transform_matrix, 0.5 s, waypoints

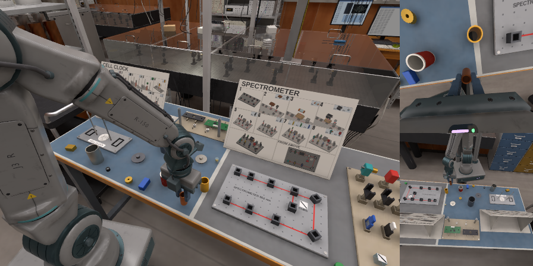R 262 -204 62, 0 0 -100, -34 -94 0, 22. Base. Camera -78 -333 595, 77 16 -62, 19 -98 -1
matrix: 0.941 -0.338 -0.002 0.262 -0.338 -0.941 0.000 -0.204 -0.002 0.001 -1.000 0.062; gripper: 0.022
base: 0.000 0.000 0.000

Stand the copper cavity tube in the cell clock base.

matrix: 0.999 -0.041 0.001 0.348 -0.041 -0.999 0.000 -0.055 0.001 0.000 -1.000 0.127; gripper: 0.017
